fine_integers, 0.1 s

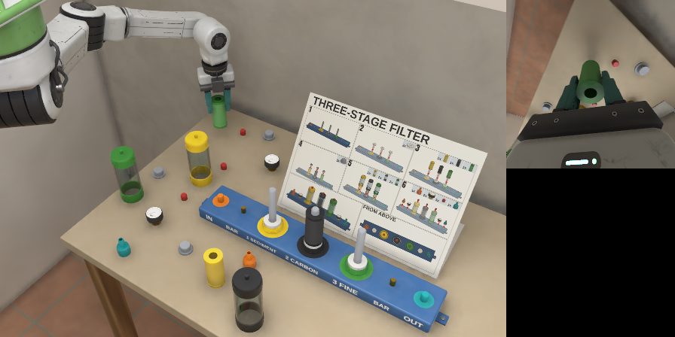R 907 -9 105, 0 0 -100, 61 -79 0, 41. Base. Camera -144 -689 1002, 65 35 -68, 45 -89 -3
90746,-949,10486,-29698,-10154,-62,4093,0,0,0

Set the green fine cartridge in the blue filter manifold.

88826,-4268,14141,-29685,-10142,7,3760,23,19,0
